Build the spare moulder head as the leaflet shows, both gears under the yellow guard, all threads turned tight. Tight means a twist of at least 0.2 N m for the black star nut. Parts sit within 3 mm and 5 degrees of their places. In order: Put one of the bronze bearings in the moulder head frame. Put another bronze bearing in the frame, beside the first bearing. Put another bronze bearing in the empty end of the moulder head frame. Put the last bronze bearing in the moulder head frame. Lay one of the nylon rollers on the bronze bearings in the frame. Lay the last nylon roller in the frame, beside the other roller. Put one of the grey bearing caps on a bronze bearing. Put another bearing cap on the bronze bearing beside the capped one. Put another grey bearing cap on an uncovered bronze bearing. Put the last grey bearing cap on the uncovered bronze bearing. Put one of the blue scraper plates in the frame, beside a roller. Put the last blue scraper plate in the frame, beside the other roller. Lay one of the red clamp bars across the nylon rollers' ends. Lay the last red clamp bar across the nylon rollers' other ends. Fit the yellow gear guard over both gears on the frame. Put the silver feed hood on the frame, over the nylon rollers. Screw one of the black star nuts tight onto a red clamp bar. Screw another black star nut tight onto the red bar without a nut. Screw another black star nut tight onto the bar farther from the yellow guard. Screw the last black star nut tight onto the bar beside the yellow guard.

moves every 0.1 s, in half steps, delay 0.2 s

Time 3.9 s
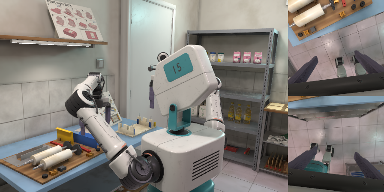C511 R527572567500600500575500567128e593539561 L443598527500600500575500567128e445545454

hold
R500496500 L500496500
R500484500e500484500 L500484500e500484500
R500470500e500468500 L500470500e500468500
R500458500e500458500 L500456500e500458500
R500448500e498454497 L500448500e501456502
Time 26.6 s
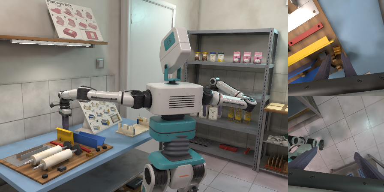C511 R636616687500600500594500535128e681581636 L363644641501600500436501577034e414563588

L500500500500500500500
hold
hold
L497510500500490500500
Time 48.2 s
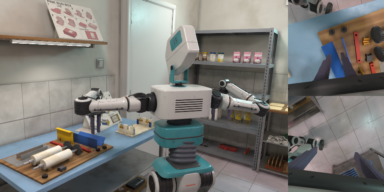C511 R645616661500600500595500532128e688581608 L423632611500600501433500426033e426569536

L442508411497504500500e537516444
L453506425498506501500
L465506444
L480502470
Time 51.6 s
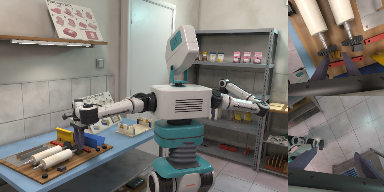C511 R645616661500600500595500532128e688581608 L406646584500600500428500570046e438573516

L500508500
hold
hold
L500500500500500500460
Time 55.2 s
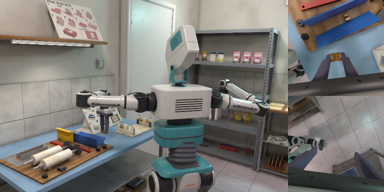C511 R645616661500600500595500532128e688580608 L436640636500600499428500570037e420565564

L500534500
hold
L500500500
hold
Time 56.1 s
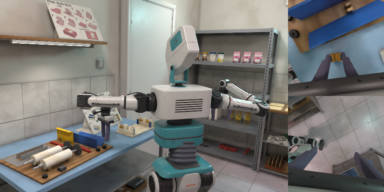C511 R645616661500600500595500532128e688581609 L437652638500600500428500570037e420568567

L500512500
L501508502
L500504500
hold
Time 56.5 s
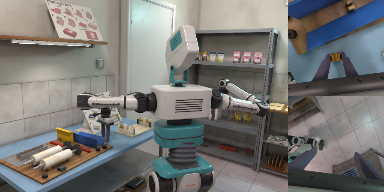C511 R645616661500600500595500532128e688581609 L437655638499600501428499570037e420569567

hold
L500504500500500500511
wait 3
L500492500
L500474500
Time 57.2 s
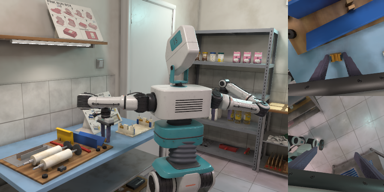C511 R645616661500600500595500532128e688581608 L437655638500600501428499570048e420569567

L500460500500510500500
L500456500500530500500
L500460500498548501500
L500470500498560501500
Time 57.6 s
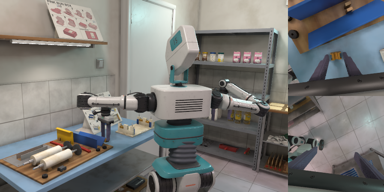C511 R645616661500600500595500532128e688581609 L437649638500600501433499574048e420567565

L500482500498566501500
L500490500500568500500e502492499
L500496500499568498500
L499498498499568498500
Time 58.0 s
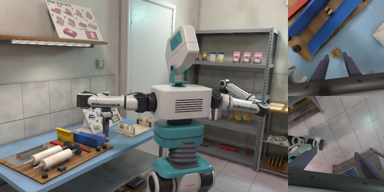C511 R645616661500600500595500532128e688581609 L437644638499600500466499594048e420567565

L499504498498568501500
L500506500500568500500
L501512502500568500500
L500516500500566500500
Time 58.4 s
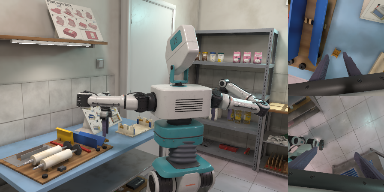C511 R645616661500600500595500532128e688580608 L437643638499600500517500599048e420566565

L500516500500558500500
L500512500500544500500
L500508500500528500500
L500504500
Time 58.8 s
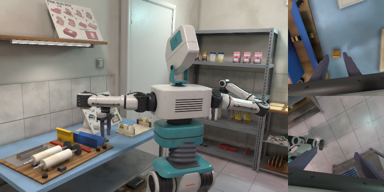C511 R645616661500600500595500532128e688580608 L437646638500600500560500580048e420567565

hold
hold
L500514500
L501530502
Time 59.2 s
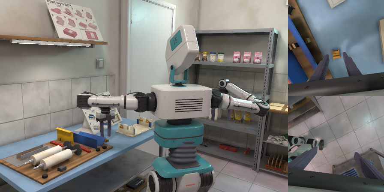C511 R645616661500600500595500532128e688580608 L437648638500600500570500571048e420567566

L501536502e499500511
L500530500
L498516501
hold
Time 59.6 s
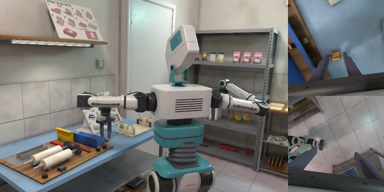C511 R645616661500600500595500532128e688580608 L437653638500600500570500572048e420568567

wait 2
L500500500500500500460
L500500500500500500460
L500500500500500500460
hold
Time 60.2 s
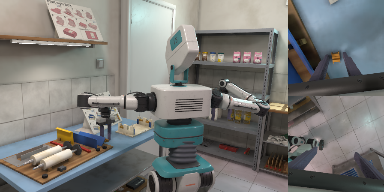C511 R645616661500600500595500532128e688580608 L437655638500600500570500572048e420568567

L500500500500500500470
hold
L504486502
L510460510
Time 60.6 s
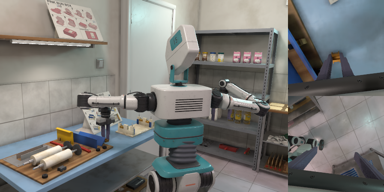C511 R645616661500600500595500532128e688580608 L437655638500600500570500572025e420568567

L523444527500496500500
L544444547498494501500
L562450561498492501500
L571452566500492500500e515478582
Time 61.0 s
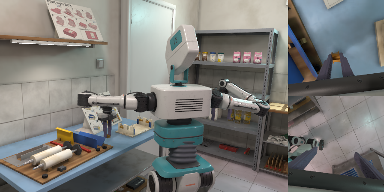C511 R645616661500600500595500532128e688580608 L441646642500600500568500573025e420567569

L575452568502492499500e520474583
L577452567502492499500e528474587
L580452565500492500500
L580452562500492500500
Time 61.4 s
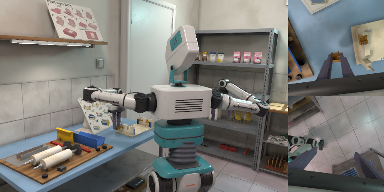C511 R645616661500600500595500532128e688581609 L456636657500600500564500577025e423562587

L574462554502494499500
L563480543502494499500
L542494528
L518498514
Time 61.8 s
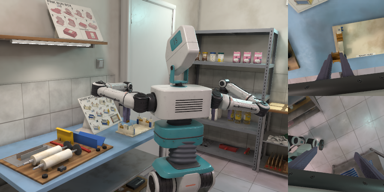C511 R645616661500600500595500532128e688581609 L474627670499600500559501581025e433557607

hold
L499500498
hold
hold
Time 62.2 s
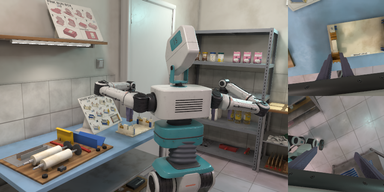C511 R645616661500600500595500532128e688581609 L477627672500600500559500581025e435557610

L499510498500498500500
L499522498
L499534498500498500500
L500542500
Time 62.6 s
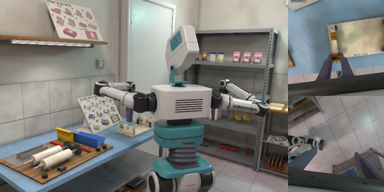C511 R645616661500600500595500532128e688581609 L476628671500600500558500582025e435557609

L500540500
L500536500
L500534500
L500532500
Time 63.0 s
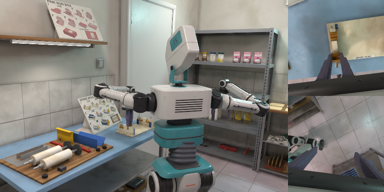C511 R645616661500600500595500532128e688581609 L476636672500600500557500582025e434561610

L500526500e502504503
L500520500
L500510500
hold
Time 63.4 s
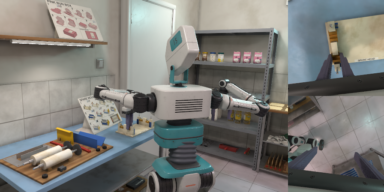C511 R645616661500600500595500532128e688581609 L476643672500600500558500582025e435564610

hold
L500504500500500500537
hold
hold
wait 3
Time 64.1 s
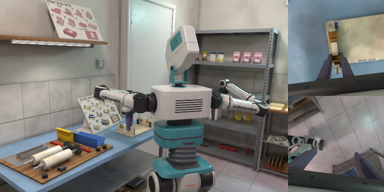C511 R645616661500600500595500532128e688581609 L476644671500600500558500582029e435564610

hold
hold
L500484500
L499458498
L491448492500496500500
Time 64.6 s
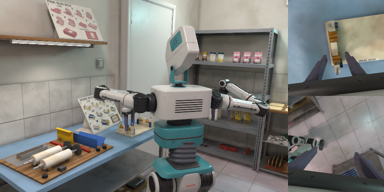C511 R645616661500600500595500532128e688581609 L476644672500600500557500582062e435564610

L481456479500492500500
L465472461500484500500
L445486441499474498500
L433494425499468498500
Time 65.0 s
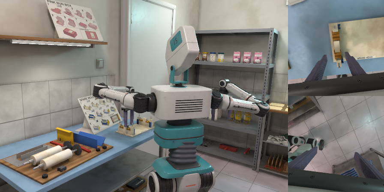C511 R645616661500600500595500532128e688581609 L474634668500600501554500584062e431560604

L431498417498468501500
L433498415498466501500
L433498415498466501500e474506394
L433498413500466500500e483506389
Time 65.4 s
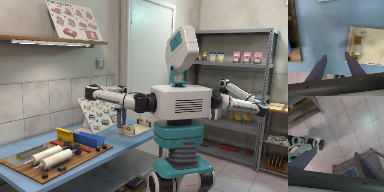C511 R645616661500600500595500532128e688581609 L460633652500600500533500594062e422561583

L435500411499466498500
L435500411497466500500
L436498413498466501500
L438498412498468501500
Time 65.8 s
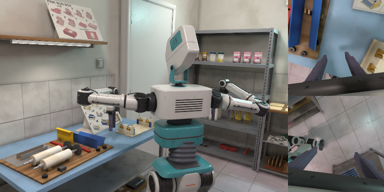C511 R645616661500600500595500532128e688581608 L447633635501600501510499599062e420563564

L436498410498468501500
L436500410498466501500
L436500410497466500500e537528414
L438498412497466500500
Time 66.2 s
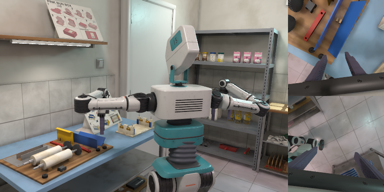C511 R645616661500600500595500532128e688581608 L433632616500600501485499599062e424568541

L438498412500468500500
L438498409498468501500
L438498409498466501500
L439498411498466501500e539516455
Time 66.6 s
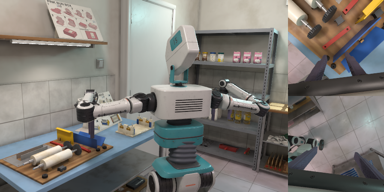C511 R645616661500600500595500532128e688581608 L419632597501600501461500592062e433574523

L441500409498466501500e538508458
L441500407498466501500e535492463
L441498407498468501500
L444498407498468501500
